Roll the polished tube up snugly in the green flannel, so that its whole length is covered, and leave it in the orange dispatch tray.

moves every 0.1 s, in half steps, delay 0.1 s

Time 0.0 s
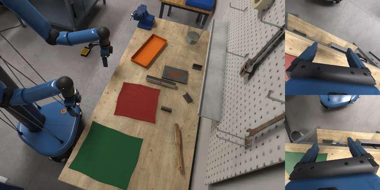C557 R420738371500600500502500600094e345703362 L453738466500600500502500600094e375695468

hold
B501500498
B504501493
R500500500 B509502486
B513502478
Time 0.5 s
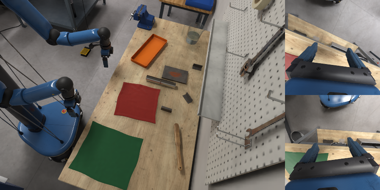C557 R421738368500600500505500600094e345703362 L457738462500600500505500600094e378695467

B517503471
B521504465
B525504460
B527504455
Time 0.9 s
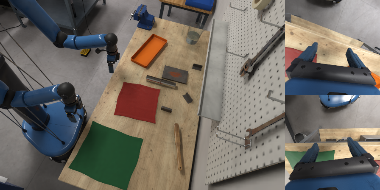C557 R425738358500600500517500599094e349703360 L472738447500600500517500599094e392695461

B530505450
B532505446
B534505443
B535505440
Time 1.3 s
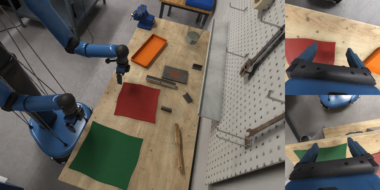C557 R428738343500600500531500595094e353703356 L487738425500600500531500595094e413695448

B536505439
B536505439
B536505440
L498498500 B535505441
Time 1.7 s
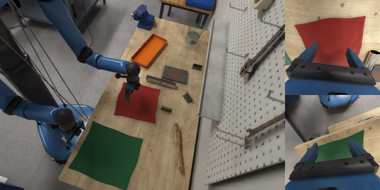C557 R429738324500600500549500587094e358703351 L502738393500600500549500587094e434695430

B534505443
B532505446
B530505450
B527505455
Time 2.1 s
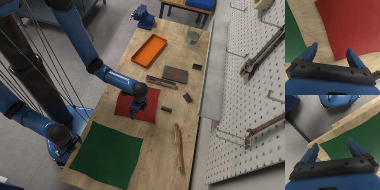C557 R426738305500600500564500577094e361703346 L511738359500600500564500577094e449695411

B523504461
B520503466
B516503472
B512502479
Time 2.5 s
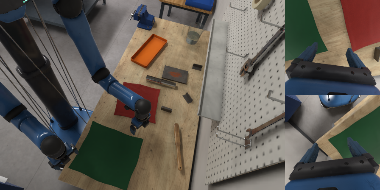C557 R423738296500600500571500570094e362703342 L513738341500600500571500570094e457695398

B508501486
B504501493
hold
hold
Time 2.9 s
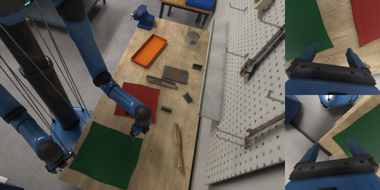C557 R423738294500600500573500569094e363703342 L513738338500600500573500569094e459695394

hold
hold
hold
R481506492498504496500 L517496540500494500463
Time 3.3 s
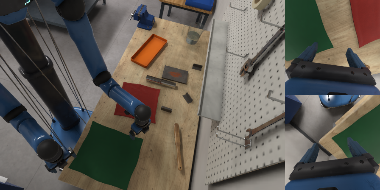C557 R422738294500600500573500569094e363703342 L513738339500600500572500569094e459695395

R459510488499508494500 L533492581500488500500
R449510489500510498500 L537490600500486500500
R449510487500510504500 L537490606500486500500
R449512485499510506500 L539492606500486498500
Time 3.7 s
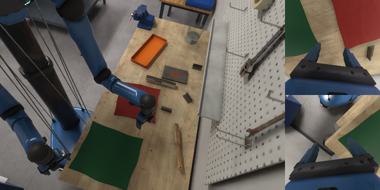C557 R412741291501600500577499564094e357704345 L521736359500600500565500576060e458698404

R449514483500510504500 L541494604500486496500
R449514483500510500500 L543494604500486498500
R451512486500510500500 L543496604500486500500
R453510486500508500500 L541496606502486500500
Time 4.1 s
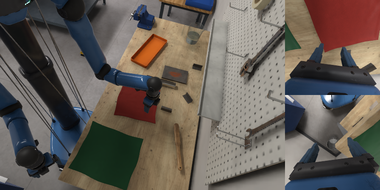C557 R401744288500600500582500558094e353704349 L529735382501600499557500582057e458699412

R455510488500508500500 L539498606502486498500
R459510488500510502500 L539500604500484498500
R463510489500510502500 L539502600500484500500
R469508491500510502500 L540502596502486502500
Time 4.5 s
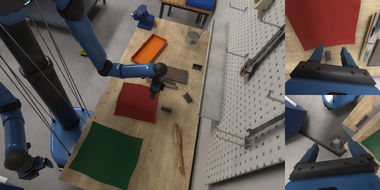C557 R391746285500600500586500551094e352704351 L539735408501600499545501589057e461699419

R476506494498510500500 L538504592504486502500
R486504495 L534506585502486502500
L531508579502486500500
R500498500 L528510573502486500500
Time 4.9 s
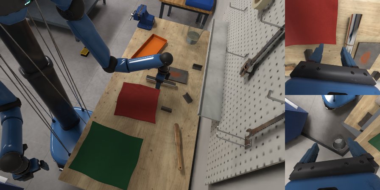C557 R389747284501600500588500548094e351704353 L545737425500600500537500593057e467697424

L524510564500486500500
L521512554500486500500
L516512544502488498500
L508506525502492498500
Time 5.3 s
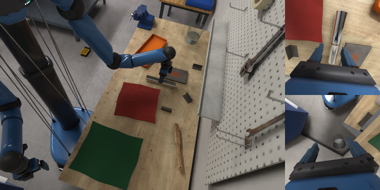C557 R389747284500600500588500548094e351704353 L549739437500600500527500596057e471695428

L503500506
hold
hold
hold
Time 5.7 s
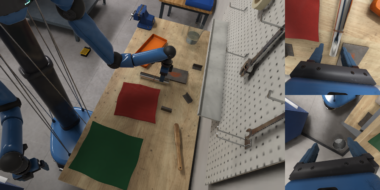C557 R389747284500600500588500548094e351704353 L550739438500600500526500597057e472694428

hold
hold
L481500512
L464502523
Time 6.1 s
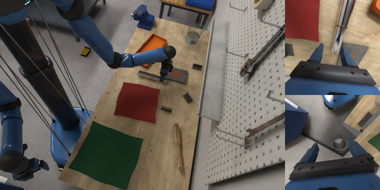C557 R389747284500600500588500548094e351704353 L548740439500600500526500597057e470695429

L455504526
L453504528500502500500
L457512528
L464522523
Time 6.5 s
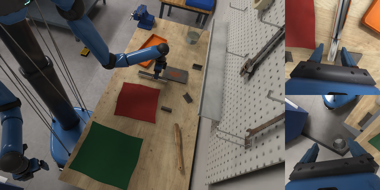C557 R389747284500600500588500548094e351704353 L538741445500600500526500596057e462699430

L479534514
L493542505
R500500500 L498542500
L500534500
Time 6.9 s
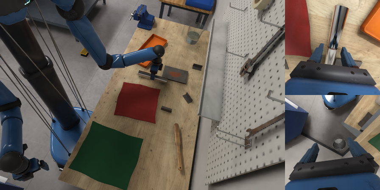C557 R389747284500600500588500548094e351704353 L536750447500600500526500596057e458700429

L500524500
L500514500
L500506500
hold
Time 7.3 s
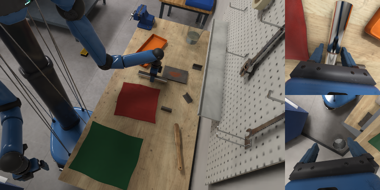C557 R389747284500600499588500548094e351704353 L536754447500600500526500596057e458700429

hold
L500500500500500500467
hold
hold
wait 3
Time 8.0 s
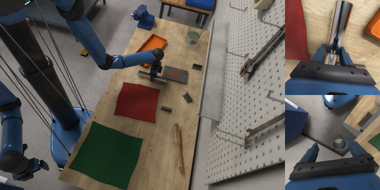C557 R389747284500600500588500548094e351704353 L536754447500600500527500596038e458700429

hold
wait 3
L498486498
L496472496
L491454485
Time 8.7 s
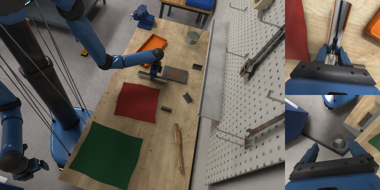C557 R389747284500600499588500548094e351704353 L536752447500600500526500596038e457700429

L481438468
L465440443498500498500
L451452421498504496500
L442466408499514494500
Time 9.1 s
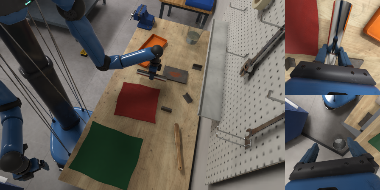C557 R389747284500600499588500548094e351704353 L530740437502600500527500596038e451702426

L441478402499526494500
L441486400499532494500
L439490398499534494500
L437492398500536496500
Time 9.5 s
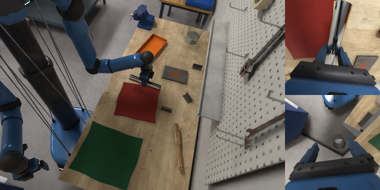C557 R389747284500600499588500548094e351704353 L517736415507600499545498589038e437704423

L437494398502536498500
L437498396502536498500
L439500396502536498500
L439500398502536498500
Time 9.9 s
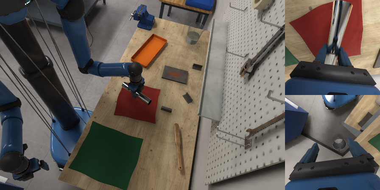C557 R389747284500600499588500548094e351704353 L504735392509600499567494574038e430704424

L439500398500534498500
L441500400500536500500
L441502402502536500500
L443502402502536500500
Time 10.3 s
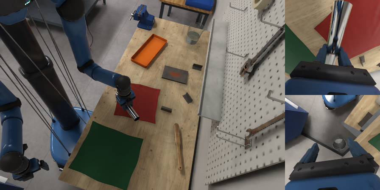C557 R389747284500600499588500548094e351704353 L491735370510599499585492553038e432704423

L444504405502536502500
L446504407504534504500
L446504411504534504500
L449504415502536504500
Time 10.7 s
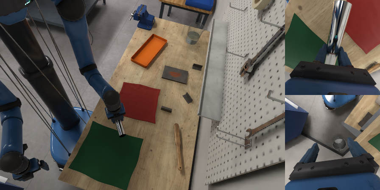C557 R389747284500600499588500548094e351704353 L479736349509600499595492529038e437703414

L451504417501536506500
L453504421502536504500
L456506426502536500500
L460506432500536498500
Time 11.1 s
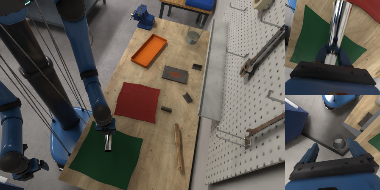C557 R389747284500600499588500548094e351704353 L468738329506600500600494498038e439701402

L462506436500536500500
L465506443500534500500
L470504451500532498500
L482502472498520498500
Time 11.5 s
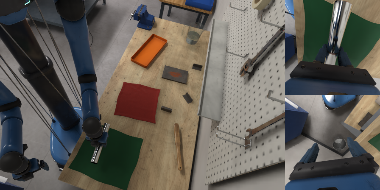C557 R389747284500600500588500548094e351704353 L461740318506600499597494475038e438699393

L495498491498506500500
hold
hold
hold
